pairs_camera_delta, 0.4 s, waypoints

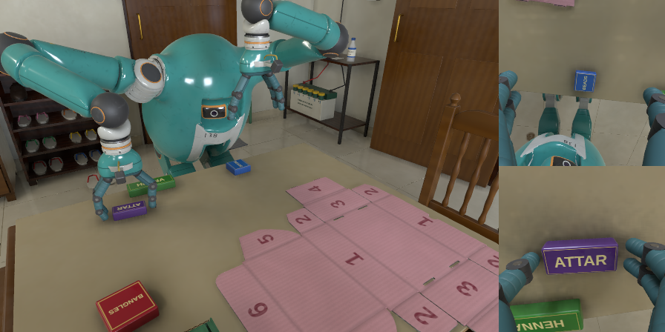R -283 96 776, -1 89 46, -92 17 -34, 90, tips 0 -54 146, 12 53 147, -12 53 147. L 18 -146 844, 0 89 46, -82 27 -51, 126, tips 0 75 145, 12 -74 147, -12 -74 147. Base. Camera 475, 0 -89 -46

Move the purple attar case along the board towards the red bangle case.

R: position x=+0 y=+3 z=+1 rotation rx=-0.1 ry=+0.0 rz=+0.0 grip=-9 thumb thumb_x=+0 thumb_y=+6 thumb_z=+0 index index_x=+0 index_y=-4 index_z=+0 middle middle_x=+0 middle_y=-4 middle_z=+0 | L: position x=+0 y=+0 z=+0
